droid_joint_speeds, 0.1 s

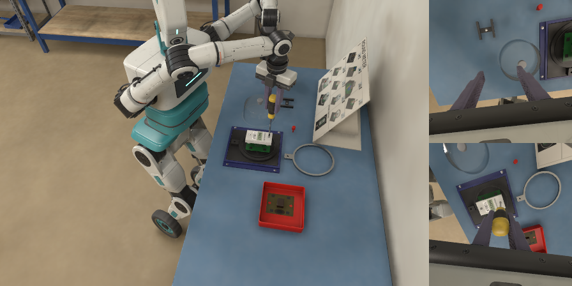R joints 136 -8 -124 61 -31 86 145, 466 46 238, 0 0 -100, 100 -6 0, 29. L joints 125 67 -97 126 -63 102 -96, 321 270 181, 0 0 -100, 38 -92 0, 73. Torso joints 322. Base. Camera 829 -788 1057, -40 53 -75, 82 56 -5

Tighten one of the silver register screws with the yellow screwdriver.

[-0.15, 0.09, 0.31, 0.00, -0.32, 0.12, -2.00, 1.00, 0.00, 0.01, 0.00, 0.00, 0.00, 0.00, 0.00, 0.43, 0.000, 0.000, 0.000, 0.00]
